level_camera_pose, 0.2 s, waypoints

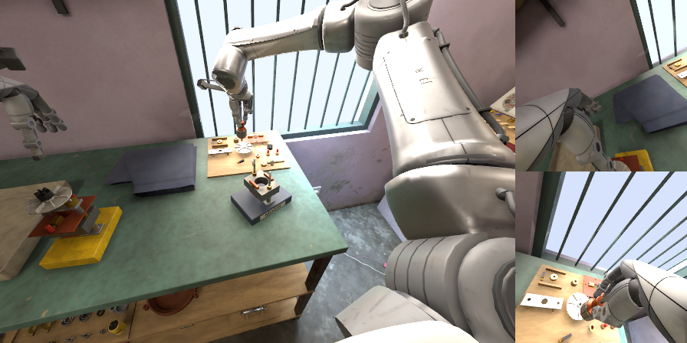R -62 328 652, 0 100 3, 22 -3 97, 14, tips 16 36 134, 26 65 135, 6 67 136, -11 46 61. L -445 220 363, 0 100 0, 46 0 -89, 104, tips 9 10 133, 25 -112 135, 6 -113 135, -11 -113 131. Base. Head -27 41. Camera 495, 0 65 76, 100 0 0
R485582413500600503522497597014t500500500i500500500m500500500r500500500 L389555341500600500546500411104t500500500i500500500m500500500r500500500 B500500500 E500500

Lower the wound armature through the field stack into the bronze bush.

R489577401501600502523498597000t501518494i498493498m500490495r500501500
